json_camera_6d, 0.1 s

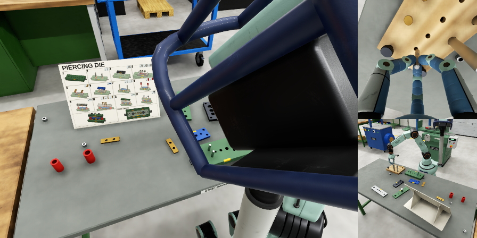R 517 -1 938, -3 68 74, -50 -65 58, 5, tips 0 -11 146, 9 5 146, -9 5 146. Base. Camera 759, 3 -69 -73
{"arm": {"position": [0.517, -0.001, 0.938], "rotation": [-0.868, 0.349, -0.353, -0.496, -0.649, 0.578], "gripper": 0.005, "thumb": [0.000, -0.011, 0.146], "index": [0.009, 0.005, 0.146], "middle": [-0.009, 0.005, 0.146]}, "base": [0.000, 0.000, 0.000]}

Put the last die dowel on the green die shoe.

{"arm": {"position": [0.490, -0.004, 0.916], "rotation": [-0.877, 0.338, -0.342, -0.480, -0.655, 0.584], "gripper": 0.000, "thumb": [0.000, -0.005, 0.143], "index": [0.001, 0.001, 0.142], "middle": [-0.001, 0.000, 0.141]}, "base": [0.000, 0.000, 0.000]}
